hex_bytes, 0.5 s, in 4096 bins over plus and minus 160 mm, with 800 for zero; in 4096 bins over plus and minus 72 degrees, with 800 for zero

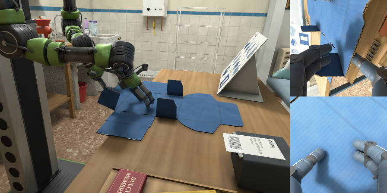R 6 323 770, 50 84 23, 53 -8 -85, 50, tips 0 -34 146, 12 32 147, -12 33 146. L -111 304 911, 86 50 -9, -50 86 5, 29, tips 0 26 146, 12 -20 147, -12 -20 147. Base. Camera 1206, 1 37 93, 100 -3 0

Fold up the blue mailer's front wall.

8008008008008008009048008008008008008008008008008555918CD800800800E708007C37FA800800800800800800800800800
